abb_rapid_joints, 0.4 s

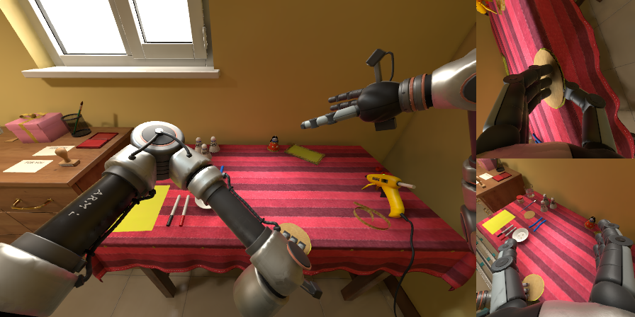R joints 65 47 -16 115 -99 88 -83, 542 -213 361, 65 57 -50, 67 -74 5, 126, tips 0 -75 145, 23 74 147, 0 74 147, -23 74 147. L joints 96 -8 -109 123 -148 79 -74, 369 -151 11, 59 -50 -63, -49 41 -77, 7, tips 0 12 143, 23 -13 146, 0 -13 146, -23 -14 146. Torso joints 525. Base. Camera 137 1 520, 80 1 -59, 1 -100 0
T_ROB_R: MoveAbsJ [64.6,47.1,-15.7,114.7,-99.3,87.8,-83.0], vmax, fine, tool0;
T_ROB_R: g_MoveTo 126.1;
T_ROB_R: Set_thumb [0.0,-75.3,145.1];
T_ROB_R: Set_index [23.0,73.6,146.7];
T_ROB_R: Set_middle [0.0,73.6,146.7];
T_ROB_R: Set_ring [-23.0,73.6,146.7];
T_ROB_L: MoveAbsJ [95.8,-8.3,-108.6,123.3,-147.9,79.0,-73.6], vmax, fine, tool0;
T_ROB_L: g_MoveTo 7.2;
T_ROB_L: Set_thumb [0.0,11.6,142.9];
T_ROB_L: Set_index [23.0,-13.1,146.2];
T_ROB_L: Set_middle [0.0,-13.4,146.3];
T_ROB_L: Set_ring [-23.0,-13.6,146.3];
Set_torso [525.2];
Set_base [0.0,0.0,0.0];

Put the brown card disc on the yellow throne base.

T_ROB_L: MoveAbsJ [100.6,-4.5,-102.9,123.5,-140.5,76.5,-78.6], vmax, fine, tool0;
T_ROB_L: g_MoveTo 0.0;
T_ROB_L: Set_thumb [0.0,1.9,139.1];
T_ROB_L: Set_index [23.0,-4.9,143.2];
T_ROB_L: Set_middle [0.0,-5.2,143.3];
T_ROB_L: Set_ring [-23.0,-5.4,143.3];
